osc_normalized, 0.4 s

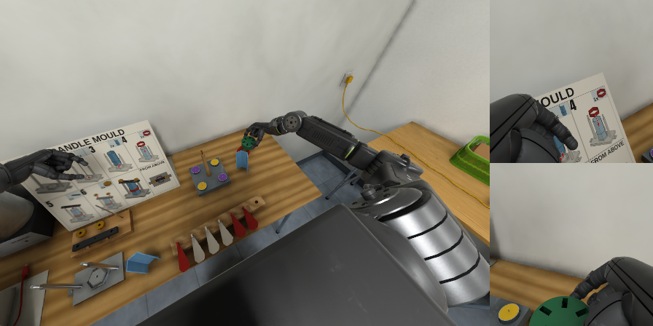R 528 -268 165, 0 64 -77, 100 1 0, 37, tips 13 5 105, 13 71 106, 5 38 53, -9 35 47, -18 35 43. L 536 242 293, -6 -57 -82, -98 21 -7, 16, tips 13 -19 105, 13 -60 106, 5 -36 62, -9 -33 56, -18 -33 50. Base. Head -27 54. Camera 118 -34 654, 53 -27 -81, -46 -89 0

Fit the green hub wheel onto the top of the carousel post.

[0.071, 0.525, 0.237, 0.002, -0.002, -0.016, 0.46, 0.000, 0.000, 0.000, 0.000, 0.000, 0.000, 0.000, 0.000, 0.000, 0.000, 0.000, 0.000, 0.000, 0.000, 0.000, 0.000, 0.000, 0.000, 0.000, 0.000, 0.000, 0.60, 0.000, 0.000, 0.000, 0.000, 0.000, 0.000, 0.000, 0.000, 0.000, 0.000, 0.000, 0.000, 0.000, 0.000, 0.000, 0.000, 0.000, 0.000, 0.000, 0.000]
